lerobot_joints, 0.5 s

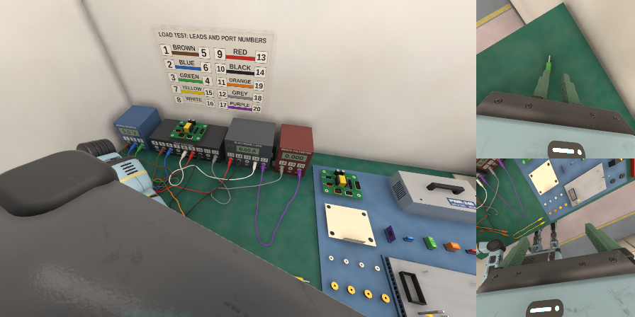R joints 130 43 -75 104 -61 115 -110, 378 -211 493, 0 0 -100, 0 -100 0, 110. L joints 41 0 69 106 -57 -100 62, 170 621 65, -42 27 -86, 51 86 2, 24. Torso joints 493. Base. Head 28 47. Camera 117 37 616, 60 31 -73, 46 -89 0
{"right_j1.pos": 129.6, "right_j2.pos": 42.7, "right_j3.pos": -75.4, "right_j4.pos": 103.6, "right_j5.pos": -61.4, "right_j6.pos": 115.3, "right_j7.pos": -110.2, "right_grip.pos": 100, "left_j1.pos": 41.2, "left_j2.pos": 0.2, "left_j3.pos": 69.3, "left_j4.pos": 106.0, "left_j5.pos": -56.6, "left_j6.pos": -100.4, "left_j7.pos": 61.6, "left_grip.pos": 22, "t1.pos": 492.7, "forward.pos": 0.0, "left.pos": 0.0, "turn_left.pos": 0.0, "pan.pos": 27.5, "tilt.pos": 47.1}

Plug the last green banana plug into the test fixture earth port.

{"right_j1.pos": 129.7, "right_j2.pos": 42.7, "right_j3.pos": -75.3, "right_j4.pos": 103.5, "right_j5.pos": -61.4, "right_j6.pos": 115.3, "right_j7.pos": -110.1, "right_grip.pos": 100, "left_j1.pos": 44.7, "left_j2.pos": -0.1, "left_j3.pos": 74.8, "left_j4.pos": 105.4, "left_j5.pos": -61.1, "left_j6.pos": -99.2, "left_j7.pos": 65.4, "left_grip.pos": 22, "t1.pos": 492.6, "forward.pos": 0.0, "left.pos": 0.0, "turn_left.pos": 0.0, "pan.pos": 27.5, "tilt.pos": 47.1}
